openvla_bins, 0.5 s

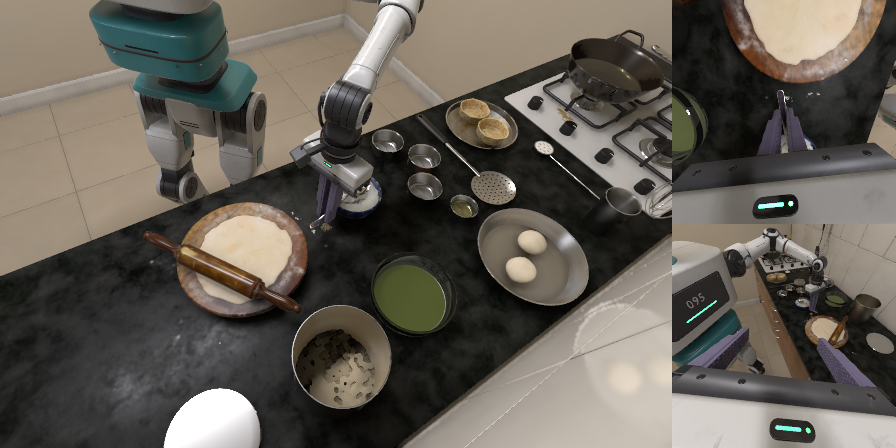R -514 -301 503, 78 20 59, 11 89 -45, 128. L -20 -23 752, -15 61 78, -74 -59 32, 10. Camera 671, 7 -55 -83

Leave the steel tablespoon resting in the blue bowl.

128 128 128 128 128 128 255 128 128 129 129 129 127 63
